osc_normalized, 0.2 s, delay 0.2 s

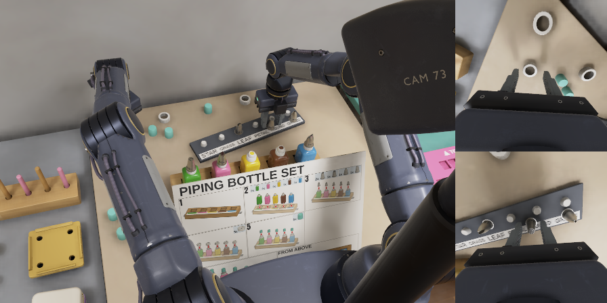R 640 -175 36, 0 0 -100, 0 -100 0, 38. L 685 252 43, 0 0 -100, 50 -86 0, 52. Base. Camera -133 235 951, 59 -21 -78, -28 -96 5

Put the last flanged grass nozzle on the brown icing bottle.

[0.000, 0.000, 0.000, 0.000, 0.000, 0.000, 1.00, 0.000, 0.000, 0.000, 0.000, 0.000, 0.000, 0.06, 0.000, 0.000, 0.000]
